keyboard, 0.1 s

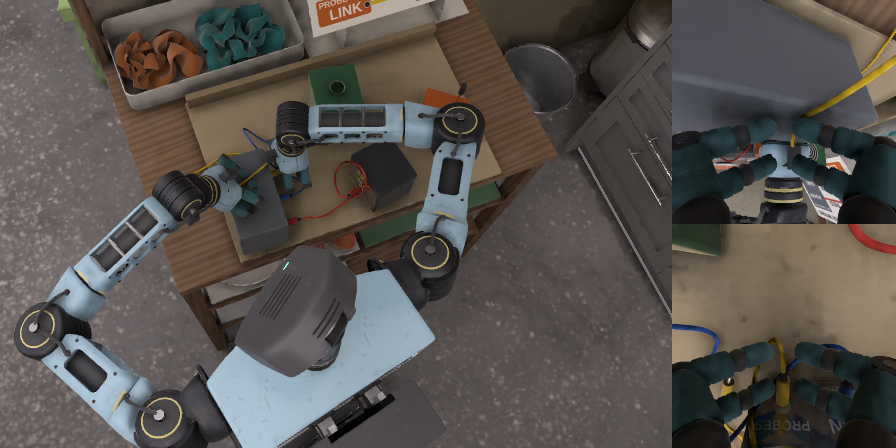R -11 1372 592, -4 100 -1, 36 0 -93, 16, tips 19 -16 109, 19 16 109, -19 16 109, -19 -16 109. L -92 1274 520, 47 77 42, -65 -2 76, 11, tips 19 14 109, 19 -13 109, -19 -14 109, -19 14 109. Base. Camera 2285, 6 94 33, 100 -7 0

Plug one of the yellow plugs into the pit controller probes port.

L> z5 thumb 0 1 1
